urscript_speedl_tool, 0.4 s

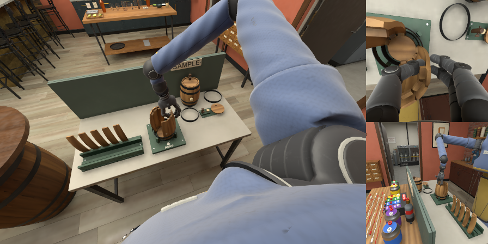R -69 694 604, 20 98 6, 93 -21 31, 10, tips 0 -17 176, 15 16 178, -15 16 178. Base. Camera 890, 0 79 62, 100 0 0

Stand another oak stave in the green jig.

speedl(in_tool([-0.002, -0.007, -0.016, 0.00, 0.00, 0.00]), a=5)
rq_move(202)
set_thumb([0.000, -0.029, 0.003])
set_index([0.000, 0.027, 0.001])
set_middle([0.000, 0.025, 0.000])
set_base([0.000, 0.000, 0.000])
